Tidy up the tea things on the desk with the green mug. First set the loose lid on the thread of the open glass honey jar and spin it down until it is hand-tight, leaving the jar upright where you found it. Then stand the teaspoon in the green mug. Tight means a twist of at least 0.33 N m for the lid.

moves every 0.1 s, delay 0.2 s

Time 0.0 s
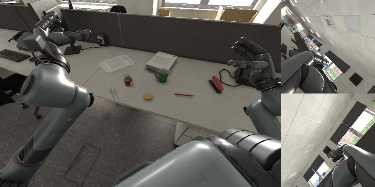C549 R593541340417482552555467577096t517487622i529606624m506607625r482607621e600586216 L446520337537486592591522466096t517513622i529394624m506393625r482393621e406597243

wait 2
Rr501490501
Rr504458495
Rr505436468
Rr504447448
Rr501474453
Rr500496474
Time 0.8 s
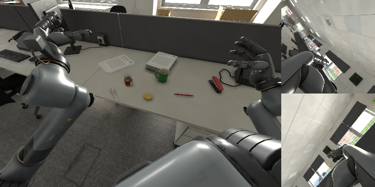C549 R593541340417482552555467577096t517487622i529606624m506607625r486566615e600586216 L446520337537486592591522466096t517513622i529394624m506393625r482393621e406597243

Rr500500492
Rr500500497
hold
R500501502
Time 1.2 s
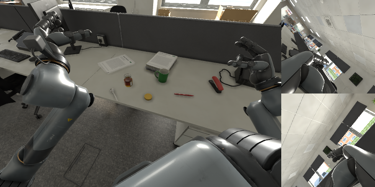C549 R593541340417482552555467577096t517487622i529606624m506607625r487540568e600586216 L446520337537486592591522466096t517513622i529394624m506393625r482393621e406597243

R501503505501502501500
R502505509501503502500e500505505
R503507512501504502500e502504507
R502511516501504502500e501508510
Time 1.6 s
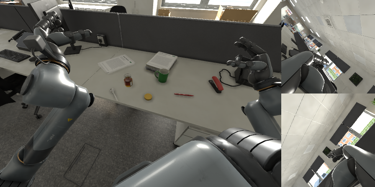C549 R594542342418481554557467575096t517487622i529606624m506607625r487540567e600588217 L446520337537487592591522466096t517513622i529394624m506393625r482393621e406597243

R500514520500505502500e500511513
R498518524498506502500e500511515
R495523528497505502500e500512517
R490527531495504500500e500513520
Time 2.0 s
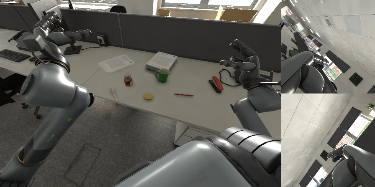C549 R594547350422478559563469571096t517487622i529606623m506607625r487540567e600591221 L446520337537487592591522466096t517513622i529394624m506393625r482393621e406597243

R483531535493504498500e500514523
R476535538491502496500e500513526
R466538539490500493500e500513529
R457539538489497489500e501511532
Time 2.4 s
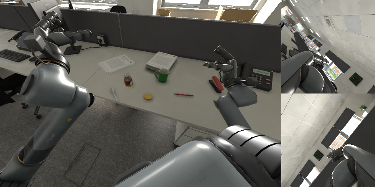C549 R588560365426483565567474570096t517487622i529606623m506607625r487540567e600597230 L446520337537487592591522466096t517513622i529394624m506393625r482393621e406597243

R447540536488493485500e502508535
R441539532489490481500e502505538
R435538527490486478500e502503540
R432536520492483475500e502500542
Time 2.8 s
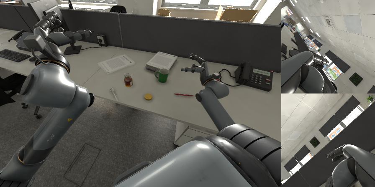C549 R568579381420508560556474578096t517487622i529606623m506607625r487540567e600602245 L446520337537487592591522466096t517513622i529394624m506393625r482393621e406597243

R431533512495479471500e502497543
R434531504497476469500e501493544
R438529497500473469500e500490543
R444527490503470470500e500487542
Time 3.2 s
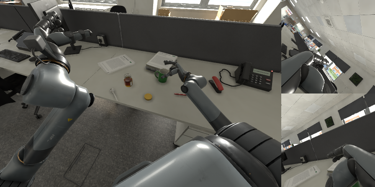C549 R537596388417545534520467592096t517487622i529606623m506607625r487540567e600602263 L446520337537487592591522466096t517513622i529394624m506393625r482393621e406597243

R452524485505468470500e500484541
R462521481507466471500e499481539
R471517479508465474500e498479536
R479514478509465477500e497478533
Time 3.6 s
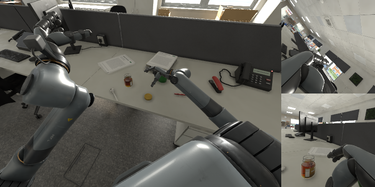C549 R514609381438578504461465585096t517487622i529606623m506607625r487540567e600597282 L446520337537487592591522466096t517513622i529394624m506393625r482393621e406597243

R487511479509465479500e497478531
R494507480509465482500e497477528
R499503482508466485500e497477524
R503500484507467487500e497477521
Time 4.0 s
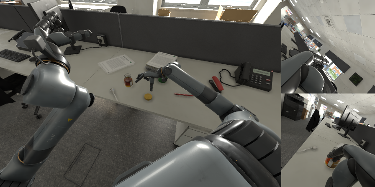C549 R507616371470595491414477546096t517487622i529606623m506607625r487540567e598588296 L446520337537487592591522466096t517513622i529394624m506393625r482393621e406597243

R507499486507469490500e498478518
R509496488506472492500e499479515
R510495490504475494500e498481513
R510494492503477495500e497484511
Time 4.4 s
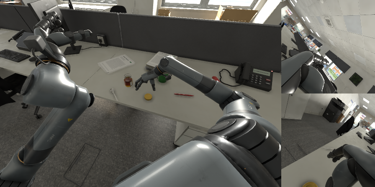C549 R509616365491599494400491498096t517487622i529606623m506607625r487540567e597578305 L446520337537487592591522466096t517513622i529394624m506393625r482393621e406597243

R509493494503480497500e498485509
R508494495502484498500e499486507
R507495496501487499500e499489505
R505496497501490499500e499494503
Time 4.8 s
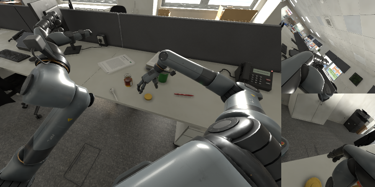C549 R514614361499600499406498465096t517487622i529606623m506607625r487540567e596570310 L446520337537487592591522466096t517513622i529394624m506393625r482393621e406597243

R504497498501494499500e500495502
R502498499500497500500
hold
hold
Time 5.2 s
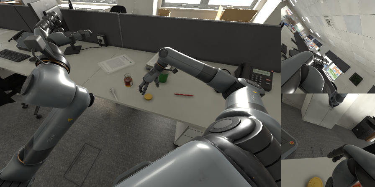C549 R516612360500600500412500453096t517487622i529606623m506607625r487540567e596567311 L446520337537487592591522466096t517513622i529394624m506393625r482393621e406597243

R500502500t500501500i500499500m500499500 L500512506498503501500
R500505500t500506502i499494501m500493500 L501525514496506501500
R499508500t500511502i499489501m500488500 L501536520495508502500e495506483
R500509500t500512503i499492502m500495501r500500499 L501543524494510502500e493504482
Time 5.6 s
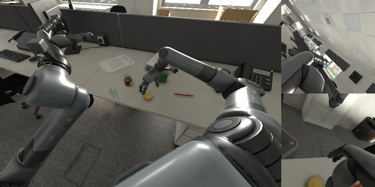C549 R516613360500600500412500452096t517487622i529605624m506607625r487540567e596567312 L446524339540489591590522463096t517513622i529394623m506393625r482393621e405597242

R500509500t500501500i500498500m500499500r500501500 L501547525493511502500e494503484
R500509499500500499500t500502499i500498500m500497500r500501500 L502547525493511502500e495501488
R500509499t500512502i500493501m500491500r500500499 L502547526493510503500e496500492
R500509500t500500499i500499500m500499500r500499500 L501547526493510503500e496498497
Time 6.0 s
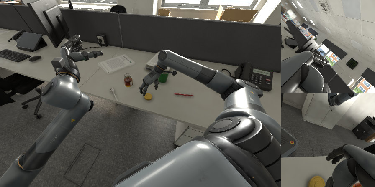C549 R516616360500600500412500452084t517497624i528597625m506599625r487541566e596568311 L447543349554498584583520448096t517513622i529394623m506393625r482393621e403599234

R500508500t500504500i500498500m500498500 L501547526493511502500e496496501
R500507500t500516499i500492500m500493499r500500498 L502547526493511502500e496494505
R500506500t500499500i500501500m500499500r500501500 L502546526493511503500
R500506500t500494499i500503499m500502500r500500501 L501547526493510503500
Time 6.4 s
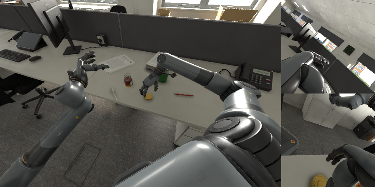C549 R516620360500600500412500452075t517502624i528593625m506595625r487540566e595570311 L448564361567508574572517433096t517513622i529394623m506393625r482393621e402599233

R500506500 L501547526493510503500
R500506500i500503499 L502547526492511503500
R500505500 L503546527492511503500
R500505500 L503547527493510503500
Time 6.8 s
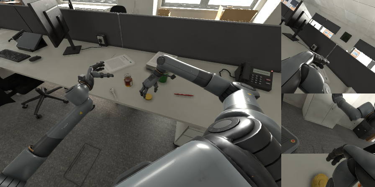C549 R516623360500600500412500452078t517500624i528594625m506594625r487540567e595571311 L449585372577518561560512421096t517513622i529394623m506393625r482393621e402596238

R500504500 L505547525493509503500
R500504500 L508546524493509503500
R500503499 L514543520495508503500
R500503499 L518541516496506502500
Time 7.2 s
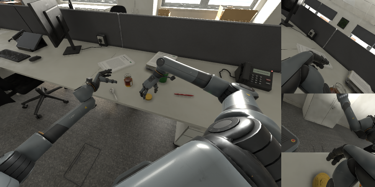C549 R516625360500600500412500452079t517499624i528595624m506595625r487540567e595572311 L451607382585526546546504411096t517513622i529394623m506393625r482393621e404590250

R500503500 L518533511497504502500e533505519
R500503500 L514522507498502502500e526505512
L508512503e513502506
Le504500502
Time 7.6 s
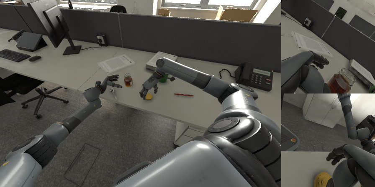C549 R515627360500600500412500452079t517499624i528595624m506595625r487540567e595572310 L458623388588530536538500407096t517513622i529394623m506393625r482393621e417588262

hold
hold
R500501500
R499502502
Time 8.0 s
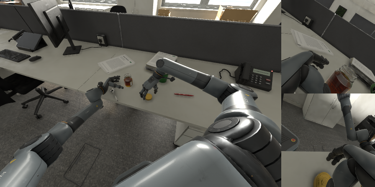C549 R516627360500600500412500452079t517499624i528595624m506595625r487540567e595573311 L460625389588531536538500407096t517513622i529394623m506393625r482393621e421589264

R498502503
R498502504
R498503504
R498503504
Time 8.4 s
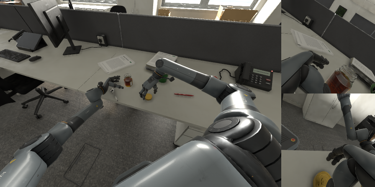C549 R515628361500600500412500452079t517499624i528595624m506595625r487540567e594573311 L460625389588531536538500407096t517513622i529394623m506393625r482393621e421589264

R498503504
R498503504
R498503504
R499503503
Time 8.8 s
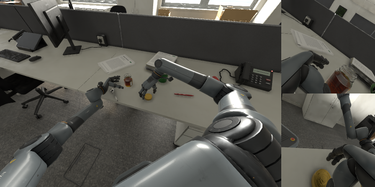C549 R514629363500600500412500452079t517499624i528595624m506595625r487540567e592574312 L460625389588531536538500408096t517513622i529394623m506393625r482393621e421589264

R499504502
R500505500
R500506500
R500506500
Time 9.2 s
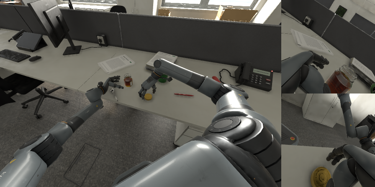C549 R513631364500600500412500452079t517499624i528595624m506595625r487540567e590575313 L460625389588531536538500407096t517513622i529394623m506393625r482393621e421589264

R500505500
R500505500
R500505500
R500505500
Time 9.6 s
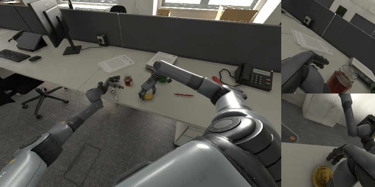C549 R514634364500600500412500452079t517499624i528595624m506595625r487540567e590576313 L460625389588531536538500407096t517513622i529394623m506393625r482393621e421589264

R500505500
R500506500
R500506499
R500499500
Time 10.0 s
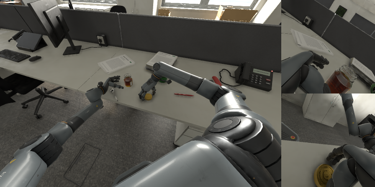C549 R513636364500600500412500452079t517499624i528595624m506595625r487540567e590577312 L460625389588531536538500407096t517513622i529394623m506393625r482393621e421589264

hold
Rm500501500
hold
hold
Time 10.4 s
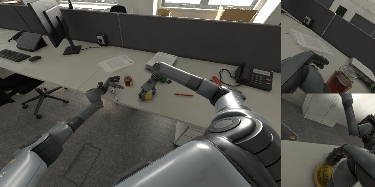C549 R513636364500600500412500452079t517499624i528595624m506595625r487540567e590578312 L460625389588531536538500407096t517513622i529394623m506393625r482393621e421589264

hold
Rt500505500i499494500m500495500 L503501502499497501500
R500499499 L505502505499494503500
Rt500505500i499494500m500495500 L508503507498492504500
